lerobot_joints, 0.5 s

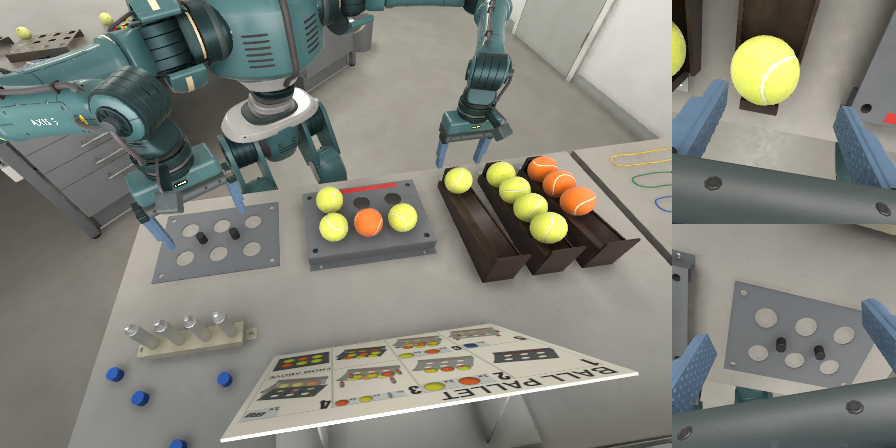R joints 105 70 -94 114 99 -97 44, 399 -318 239, 0 0 -100, 0 -100 0, 110. L joints 89 50 -97 102 88 -83 24, 463 235 119, -1 0 -100, -46 -89 0, 80. Torso joints 399. Base. Camera 791 -307 626, -53 31 -79, 57 82 -6
{"right_j1.pos": 104.9, "right_j2.pos": 69.5, "right_j3.pos": -93.7, "right_j4.pos": 113.5, "right_j5.pos": 98.9, "right_j6.pos": -97.3, "right_j7.pos": 44.5, "right_grip.pos": 100, "left_j1.pos": 88.8, "left_j2.pos": 50.2, "left_j3.pos": -96.9, "left_j4.pos": 101.5, "left_j5.pos": 88.0, "left_j6.pos": -82.8, "left_j7.pos": 24.1, "left_grip.pos": 73, "t1.pos": 398.7, "forward.pos": 0.0, "left.pos": 0.0, "turn_left.pos": 0.0}

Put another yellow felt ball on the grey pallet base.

{"right_j1.pos": 105.1, "right_j2.pos": 69.4, "right_j3.pos": -93.5, "right_j4.pos": 113.4, "right_j5.pos": 99.2, "right_j6.pos": -97.7, "right_j7.pos": 44.5, "right_grip.pos": 100, "left_j1.pos": 87.9, "left_j2.pos": 51.0, "left_j3.pos": -98.2, "left_j4.pos": 99.2, "left_j5.pos": 87.0, "left_j6.pos": -80.8, "left_j7.pos": 21.3, "left_grip.pos": 73, "t1.pos": 396.8, "forward.pos": -0.1, "left.pos": 0.1, "turn_left.pos": 0.0}
